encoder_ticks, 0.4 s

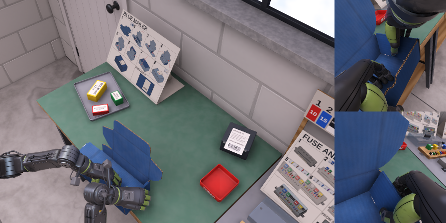R joints 24 5 -37 109 -18 -102 80, 498 -84 883, 26 20 -95, 71 -71 4, 27, tips 18 27 123, 20 71 125, 4 67 123, -12 71 122, -27 73 109. L joints 28 22 -40 113 37 -78 27, 426 15 870, -15 -22 -96, -87 50 2, 53, tips 16 -10 124, 21 -78 125, 4 -80 124, -12 -73 120, -28 -76 109. Torso joints 435. Base. Camera 236 -541 2012, 43 47 -77, 74 -67 0
2323,2107,1628,3287,1838,891,2961,27,18,27,123,20,71,125,4,67,123,-12,71,122,-27,73,109,2371,2294,1591,3328,2474,1156,2353,53,16,-10,124,21,-78,125,4,-80,124,-12,-73,120,-28,-76,109,435,0,0,2048

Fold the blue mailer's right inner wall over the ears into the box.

2315,2113,1629,3287,1839,896,2962,6,18,61,109,20,41,115,4,57,120,-12,61,122,-27,63,109,2367,2293,1590,3314,2484,1154,2349,53,15,-11,124,21,-77,125,4,-79,125,-12,-74,122,-28,-76,109,434,0,0,2048
